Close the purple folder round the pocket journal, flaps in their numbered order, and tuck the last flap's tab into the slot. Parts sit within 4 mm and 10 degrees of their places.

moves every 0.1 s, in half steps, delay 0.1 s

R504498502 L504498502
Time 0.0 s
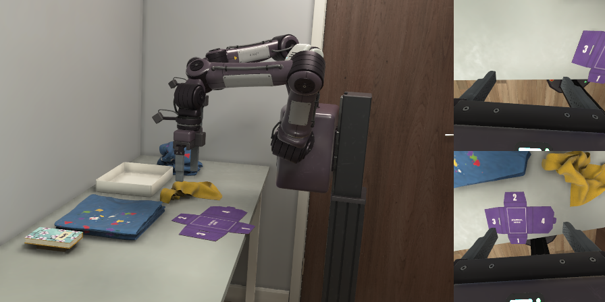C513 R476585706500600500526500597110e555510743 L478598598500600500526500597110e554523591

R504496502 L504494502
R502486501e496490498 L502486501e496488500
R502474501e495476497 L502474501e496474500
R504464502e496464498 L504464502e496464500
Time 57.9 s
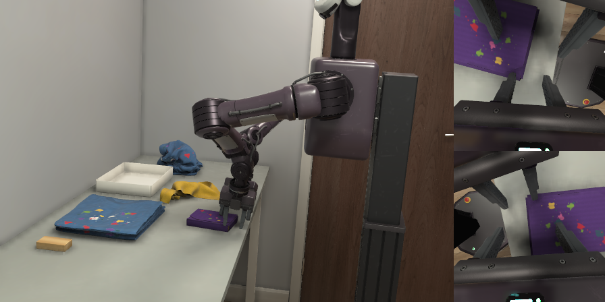C513 R515654677484588455405499532086e573557754 L514657663492597521598511485044e494555586

R503486499499500497524 L503488495499500497540
R505464503 L503466490499500497540
R512442507e516468513 L504446484501500498540e492466482
R521430511 L510432473501500498540e488458471
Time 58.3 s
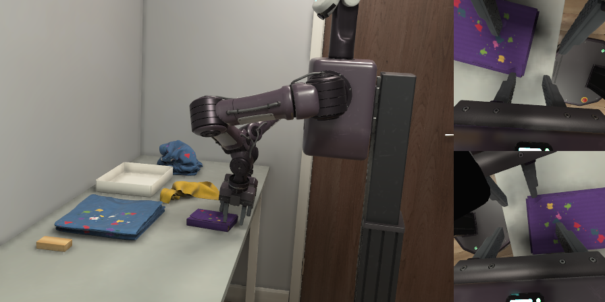C513 R516649678484588455405500532086e574555755 L514652662493598521598510485044e493554585

R524428515 L509428471500498500540e489458469
R522440514 L506440472500498500540
R517456511 L505456478500500500540
R508476507 L503478486500500500540
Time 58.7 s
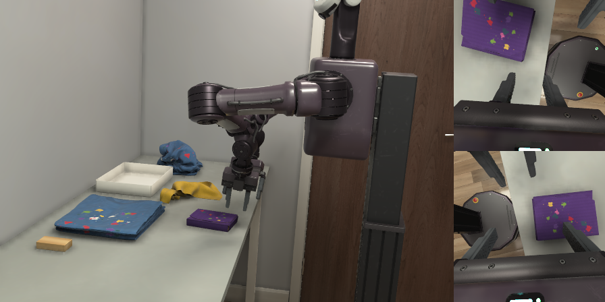C513 R521635682484588455405500532110e582547759 L516638656493598521598510486053e491545579

R504494502 L503494495500500500540
L501500498500500500535
R502500496
hold
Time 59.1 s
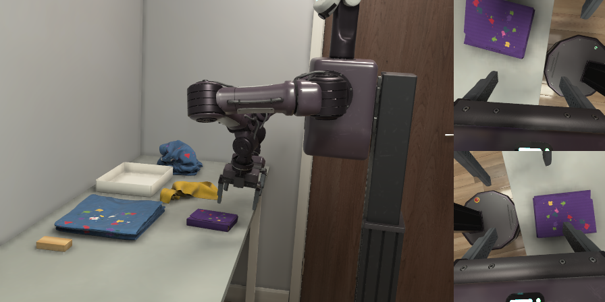C513 R521633682485588455405500532110e585546759 L516636655493598521598510486110e491543578

hold
hold
hold
hold
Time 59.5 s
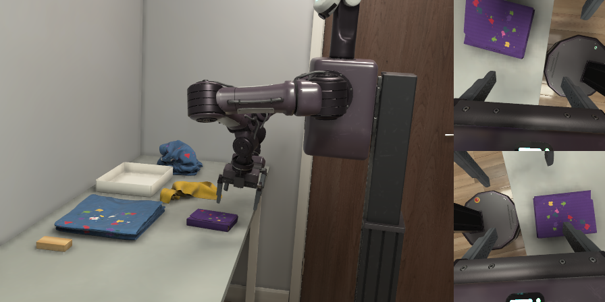C513 R521633682485588455405500532110e585546759 L516636655493598521598510486110e491543578

L502498496
hold
hold
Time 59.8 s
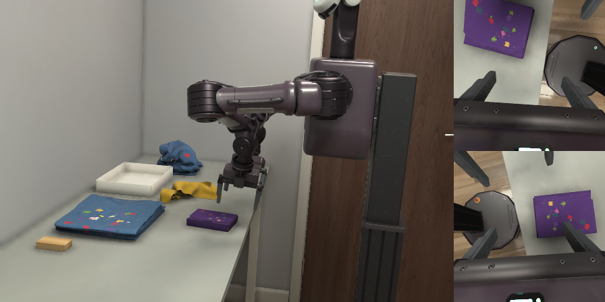C513 R521633682485588455405500532110e585546759 L516636655493598521598510486110e491543577

hold
hold
hold
hold
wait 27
done
